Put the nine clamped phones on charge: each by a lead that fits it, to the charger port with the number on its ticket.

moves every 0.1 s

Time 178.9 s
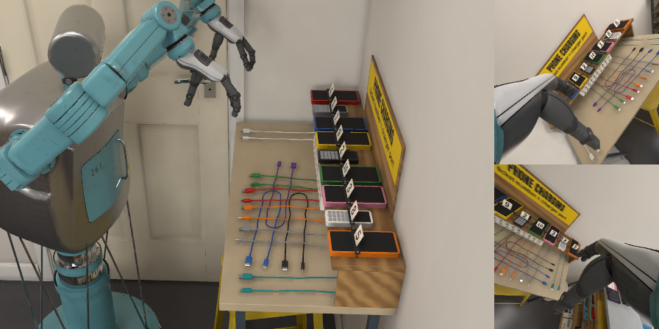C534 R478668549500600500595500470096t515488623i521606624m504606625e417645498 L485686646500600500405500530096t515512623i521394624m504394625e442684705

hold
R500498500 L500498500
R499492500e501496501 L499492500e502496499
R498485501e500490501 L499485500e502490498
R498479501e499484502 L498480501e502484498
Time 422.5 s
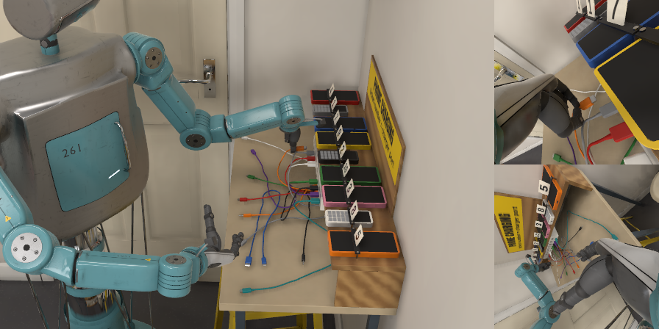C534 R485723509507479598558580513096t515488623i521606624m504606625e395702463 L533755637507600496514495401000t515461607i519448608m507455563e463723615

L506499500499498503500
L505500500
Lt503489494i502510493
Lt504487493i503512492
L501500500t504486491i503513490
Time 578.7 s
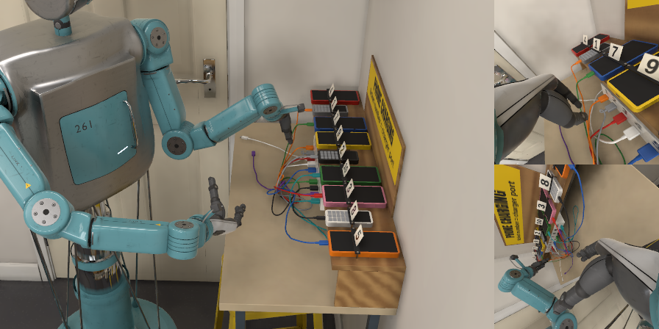C534 R486723536506479598558580513096t515488623i521606624m504606625e396701489 L530738630531595499497500400005t516467624i516439625m506456574e451729609

L500500500
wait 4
L501500500
hold
hold
hold
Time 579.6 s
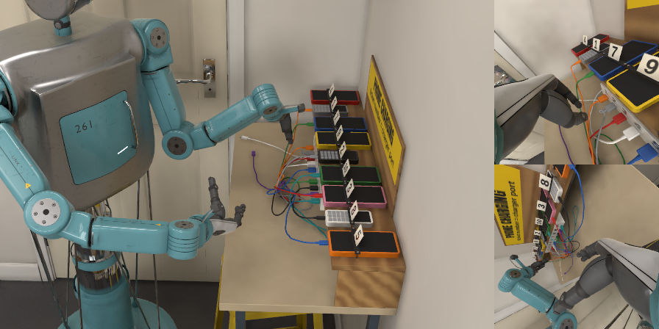C534 R486723536506479598558580513096t515488623i521606624m504606625e396701489 L530738630531595499497500400005t516467624i516439625m506456574e451729609

L494497505500507501500
L486495510500516502500
L479494516501525504500
L476494519502530505500e472508538
L476499522502533505500e467505545
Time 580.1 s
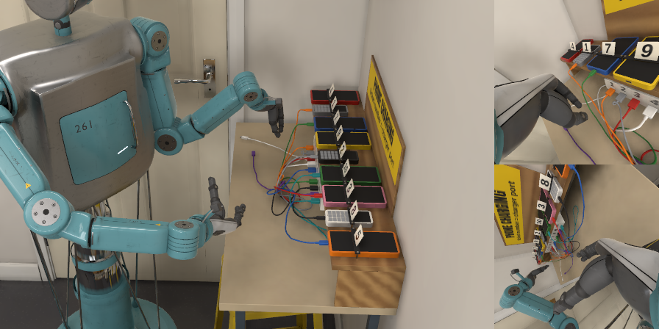C534 R486723536506479598558580513096t515488623i521606624m504606625e396701489 L521736636523597491460501409005t516467624i516439625m506456574e441732620

L477505525503535504500e463500550
L478509527504535504500e458492565
L479513527504534504500e455479580
L481513526503532503500e456464583
L483513524502530503500e462455575
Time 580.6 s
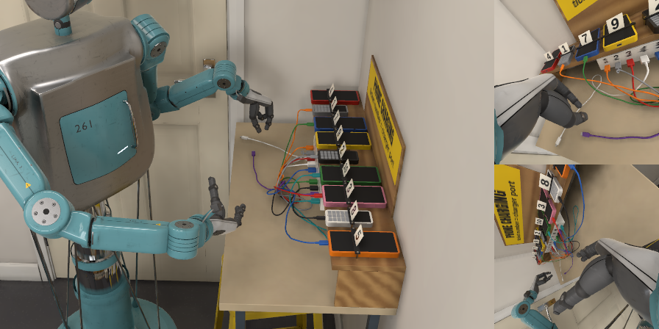C534 R486723536506480598558580513096t515488623i521606624m504606625e396701489 L509742650509599488414502449005t516467624i516439625m506456574e419724655

L486510518501524503500e473462551
L491508513501516502500e483475527
L496504507500508500500e491488511
L499502503500502500500
hold
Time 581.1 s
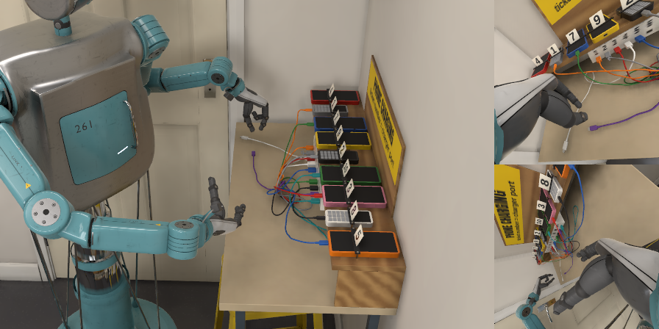C534 R486723536506479598558580513096t515488623i521606624m504606625e396701489 L505744655504599488405500468005t516467624i516439625m506456574e411712670

L500500500
hold
Lt500501500i500498500
Lt499510502i499487502
Lt499526502i499471502
Lt500537500i499463499
Lt500536497i500468496
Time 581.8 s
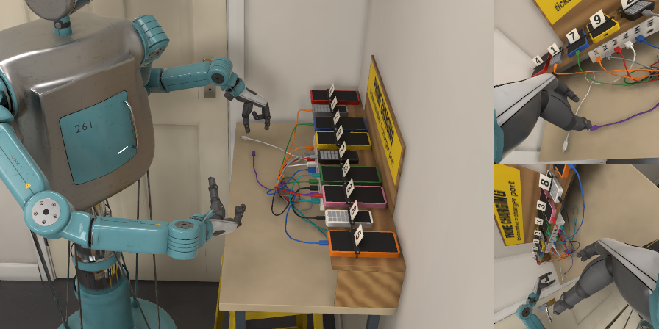C534 R486723536506480598558580513096t515488623i521606624m504606625e396701489 L505744655504599488405500468040t515489627i514413628m506456574e411712670

Li501481496
Li501492498
hold
hold
L501509509501507500500t500490501i500505501
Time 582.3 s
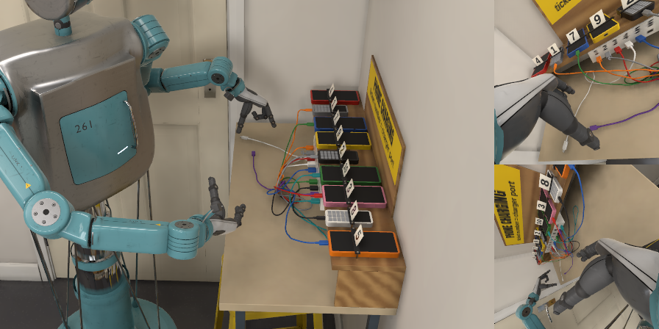C534 R486723536506480598558580513096t515488623i521606624m504606625e396701489 L505744655504599488405500468072t515512623i515394624m506456574e411712670

L502519520502514500500t500485501i500511501
L500528527503518501500t500485499i500511501
L498533527503519501500t500488494i500512497
L496529522502515500500t501489487i500514488
L495521515501510499500t501489485i501514483
